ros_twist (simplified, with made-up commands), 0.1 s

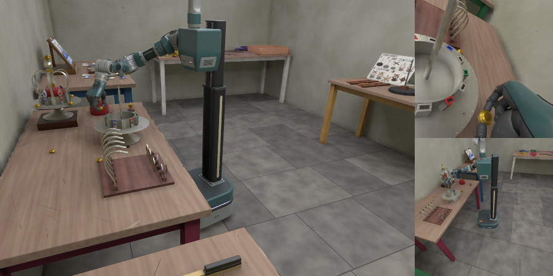R 593 -19 865, 0 -2 -100, 73 68 -1, 10, tips 18 30 106, 18 64 108, 6 46 63, -10 43 56, -22 42 51. Base. Camera 910 1366 1308, -53 -75 -40, -82 57 3

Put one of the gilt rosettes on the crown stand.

twist: {linear: {x: -0.024, y: 0.059, z: 0.002}, angular: {x: 0.12, y: -0.08, z: 0.25}}
gripper: {position: 0.000}
thumb: {thumb_x: -0.016, thumb_y: -0.008, thumb_z: -0.001}
index: {index_x: -0.002, index_y: -0.010, index_z: -0.012}
middle: {middle_x: 0.000, middle_y: 0.000, middle_z: 0.000}
ring: {ring_x: 0.000, ring_y: 0.000, ring_z: 0.000}
little: {little_x: 0.000, little_y: 0.000, little_z: 0.000}
cmd_vel: {linear: {x: 0.000, y: 0.000}, angular: {z: 0.00}}
